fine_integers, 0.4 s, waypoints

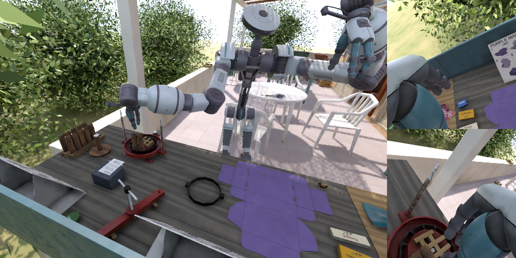R 575 -688 253, -7 1 -100, -95 -30 6, 22, tips 21 36 153, 30 79 155, 6 79 154. L 693 203 634, 0 0 -100, -100 0 0, 119, tips 21 14 152, 30 -130 154, 6 -130 154. Base. Camera 1426 -255 743, -86 -9 -49, -13 99 4
57535,-68837,25261,25059,-18437,-1001,2215,2114,3640,15302,3036,7935,15455,599,7855,15408,69274,20297,63427,22212,-22216,-11,11900,2150,1364,15191,2991,-12959,15360,582,-13011,15448,0,0,0

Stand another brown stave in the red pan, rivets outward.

57083,-82654,24596,28282,-12135,-763,2218,2126,3574,15305,3034,7952,15454,599,7959,15409,69303,20193,63400,22214,-22218,-27,11900,2150,1364,15191,2991,-12959,15360,582,-13010,15449,-7,-6,-1
